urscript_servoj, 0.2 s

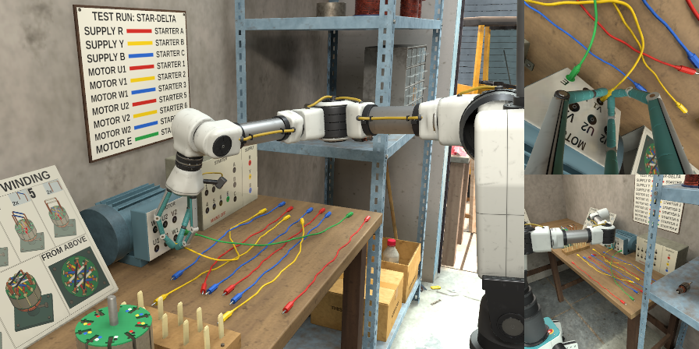R joints 90 21 -88 88 71 -86 -32, 718 -30 54, 23 -2 -97, -15 99 -5, 6, tips 0 -15 198, 6 3 197, -5 2 198. Torso joints 277. Base. Camera 74 900 533, 40 -88 -27, -91 -41 -1
servoj([1.5645, 0.3722, -1.5275, 1.5440, 1.2429, -1.4979, -0.5530])
rq_move(247)
set_thumb([0.000, -0.015, 0.198])
set_index([0.006, 0.003, 0.197])
set_middle([-0.005, 0.002, 0.198])
set_torso([0.277])
set_base([0.000, 0.000, 0.0000])

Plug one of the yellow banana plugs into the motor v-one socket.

servoj([1.5665, 0.3658, -1.5264, 1.5256, 1.2422, -1.4945, -0.5646])
set_thumb([0.001, 0.005, 0.190])
set_index([-0.004, -0.014, 0.190])
set_middle([-0.001, -0.009, 0.194])
